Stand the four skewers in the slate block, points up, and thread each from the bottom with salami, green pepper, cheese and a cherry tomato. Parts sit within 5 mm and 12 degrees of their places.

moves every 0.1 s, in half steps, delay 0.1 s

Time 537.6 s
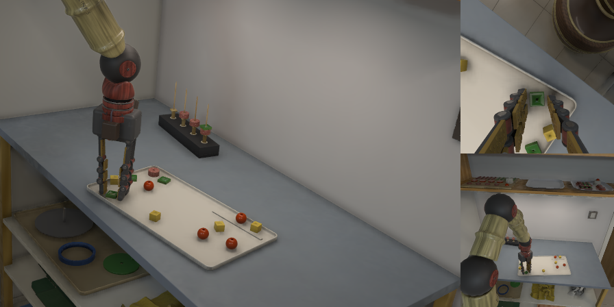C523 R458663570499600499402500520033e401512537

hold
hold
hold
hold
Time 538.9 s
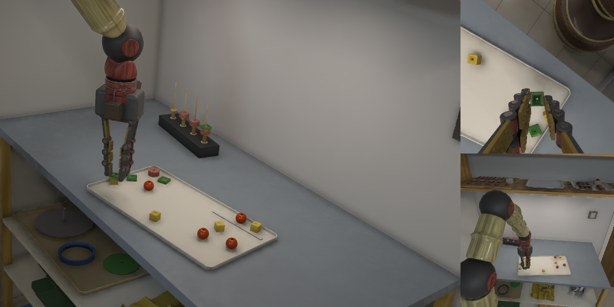C523 R460650573500600499402500520022e396507535

R506476513
R503488503
hold
hold
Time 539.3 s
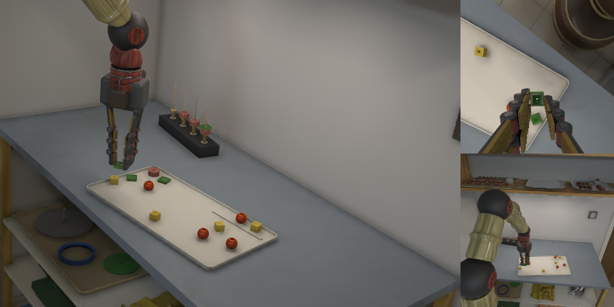C523 R461647575500600499402500520022e395507535

hold
R503496508500498500500
R509492521500494500500
R517488539500490500500
R526484558500484500500
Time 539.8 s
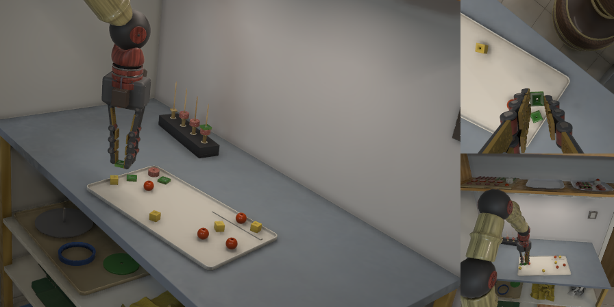C523 R462647578499600499401499517022e397508537

R534480576502478501500
R540478589502476501500
R544472595502474501500
R544470595503474499500
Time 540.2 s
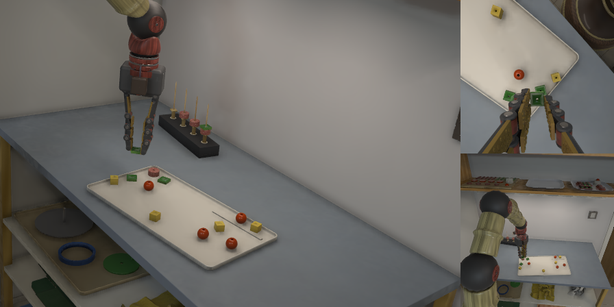C523 R470643596499600499400499501022e403513547

R544468595503474499500
R544468595503474499500
R544466595503474499500
R542466594503474499500
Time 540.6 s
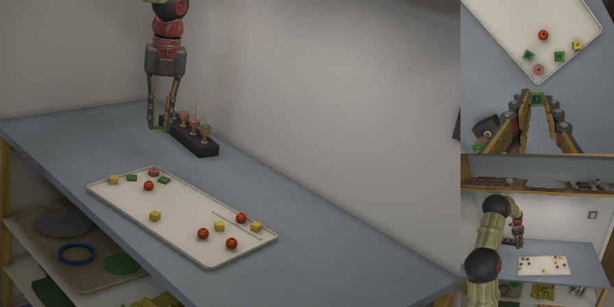C523 R480637617499600499402499482022e409521558

R542464594503474499500
R542462594503474499500
R543462592501474498500
R542462590501474498500
